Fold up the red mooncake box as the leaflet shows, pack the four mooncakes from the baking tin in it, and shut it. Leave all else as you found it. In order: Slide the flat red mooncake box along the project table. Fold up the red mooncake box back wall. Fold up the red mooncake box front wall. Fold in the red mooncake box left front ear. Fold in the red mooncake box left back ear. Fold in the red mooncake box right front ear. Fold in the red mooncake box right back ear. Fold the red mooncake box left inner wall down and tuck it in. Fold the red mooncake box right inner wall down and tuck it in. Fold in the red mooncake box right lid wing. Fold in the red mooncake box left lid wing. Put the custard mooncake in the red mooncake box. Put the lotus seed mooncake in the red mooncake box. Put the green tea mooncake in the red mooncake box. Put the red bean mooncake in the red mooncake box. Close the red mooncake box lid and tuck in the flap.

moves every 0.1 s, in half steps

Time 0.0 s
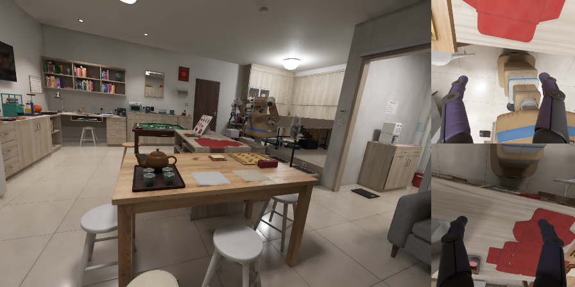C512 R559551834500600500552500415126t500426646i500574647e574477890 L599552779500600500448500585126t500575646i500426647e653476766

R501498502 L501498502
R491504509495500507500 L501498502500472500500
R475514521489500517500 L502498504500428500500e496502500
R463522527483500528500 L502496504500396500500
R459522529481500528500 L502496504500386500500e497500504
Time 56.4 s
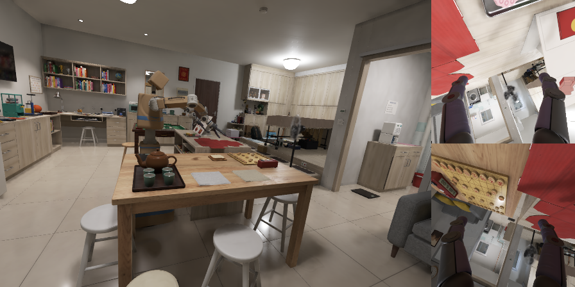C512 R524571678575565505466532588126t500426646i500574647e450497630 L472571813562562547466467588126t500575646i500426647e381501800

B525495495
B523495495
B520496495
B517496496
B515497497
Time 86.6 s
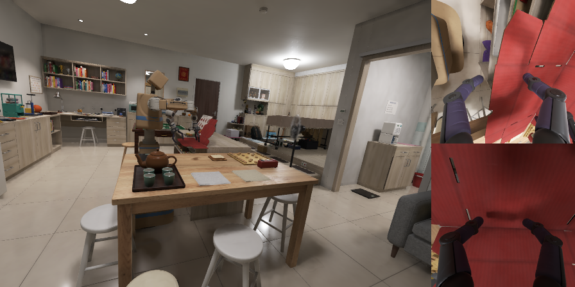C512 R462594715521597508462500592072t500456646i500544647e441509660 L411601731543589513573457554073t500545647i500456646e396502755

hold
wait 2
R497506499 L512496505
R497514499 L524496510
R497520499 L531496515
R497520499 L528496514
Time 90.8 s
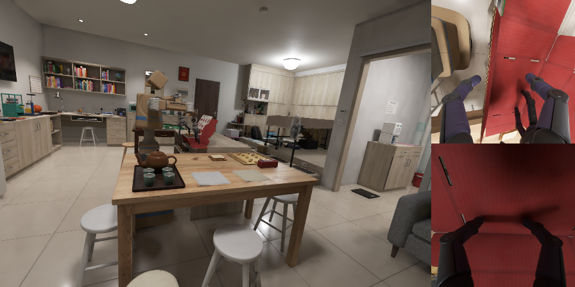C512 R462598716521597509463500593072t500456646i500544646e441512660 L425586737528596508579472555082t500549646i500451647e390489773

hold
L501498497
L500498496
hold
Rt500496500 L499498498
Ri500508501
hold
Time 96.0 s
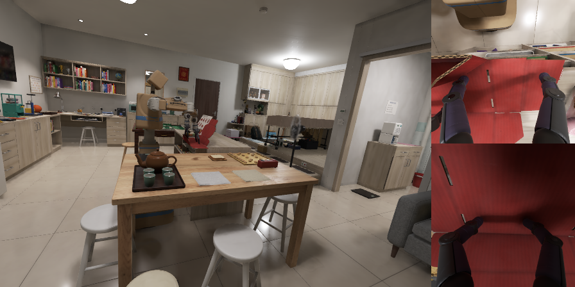C512 R462598716521597509462499593073t500455646i500544646e441512660 L425595751501600501463500593126t500575646i500427647e389497782

Rt500496500 L475508468i500498499
L481504483i500498499
L494500497498500501500
Ri500513501 L511492517499500498500
L525486537503500496500
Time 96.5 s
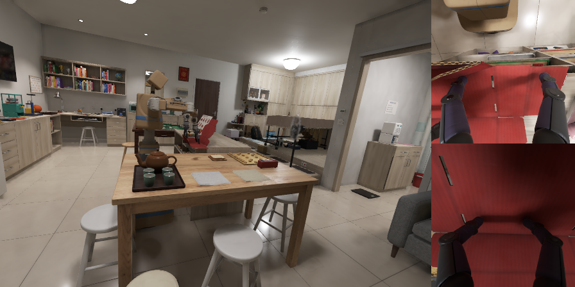C512 R462598716521597510462499593073t500455646i500545646e441512660 L424595750501600500463500593126t500575646i500425646e390498781

L524484551503500494500
L513486557503500494500
L500490555503500494500i500501501
L493492550504500495500
Rt500497501 L485492543507500496500
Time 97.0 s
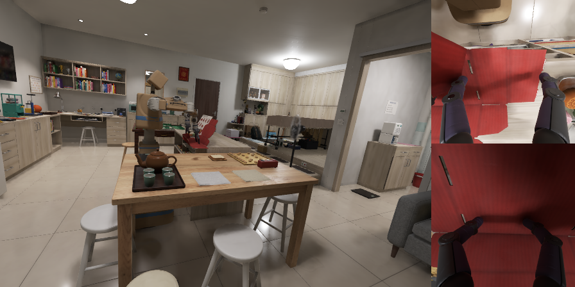C512 R462598716521597510462499593073t500455646i500544647e442512659 L427593763506600503463499593126t500575646i500425646e385496789

L481492536510500497500e487484514
L478492530514500497500
L482490530517500498500
Ri500513500 L508492552513500499500
L537496575509502500500
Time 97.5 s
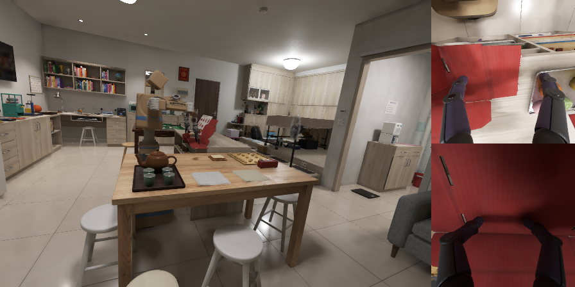C512 R462598716521597510462499593073t500456646i500545647e441512660 L424591774508599514463490592126t500575646i500426647e383492791

L551500588507502501500
L556500585506500499500
L569498576
L578500559504500498500
L590498547504500495500
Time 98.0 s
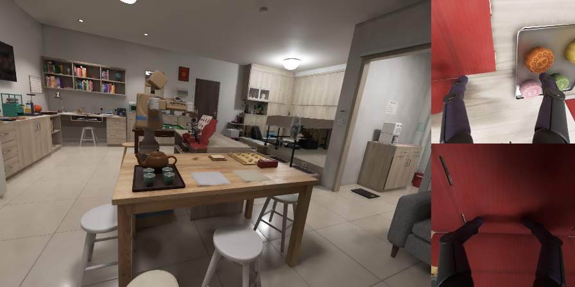C512 R462598716521597509462499593073t500455646i500544647e441512660 L441592795508598517463487592126t500575646i500426647e387498787

L589500533
L571496495503502494500
L547494456
L503498448501500497500
L466500455
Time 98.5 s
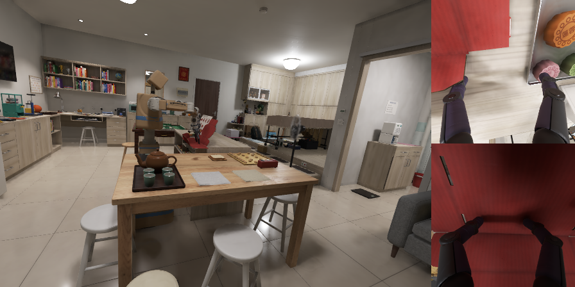C512 R462598716521597509462499593073t500456646i500545647e441512660 L455592792511598519463486592126t500575646i500426647e394508770

Ri500512500 L447490465501500502500
Rt500496500 L445486466499500503500
L448486460497500506500
L454488454
L464496447490500503500i500499499
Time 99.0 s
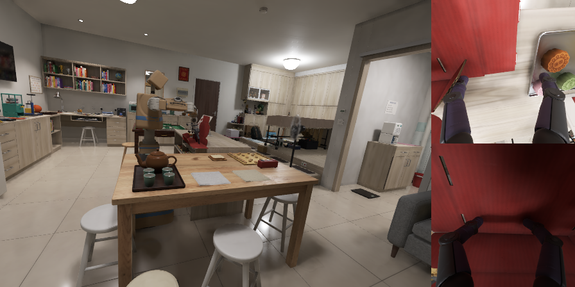C512 R462598716521597509462499593073t500455646i500545646e441512660 L442589781508598518463486592126t500575646i500427647e389499782

L476502445482500501500
Ri500512501 L493506442480500497500e496502509
L508508441483500494500
L521508443
Ri500512501 L533508448495502496500i500497499
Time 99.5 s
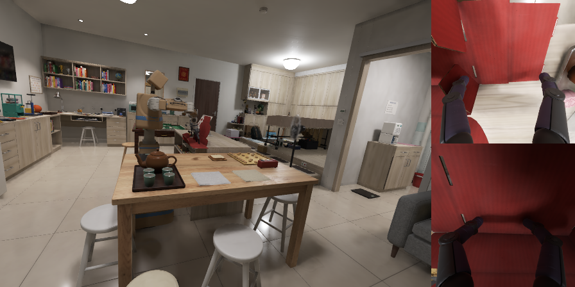C512 R462598716521597510462499593073t500455646i500544646e441512660 L443592766511599505463499593126t500575646i500428647e389500783

L542510456500500496500
L546514468502500495500i500496499
L541516480i500497499
L535514492503500496500
L521508497501500497500i500499499
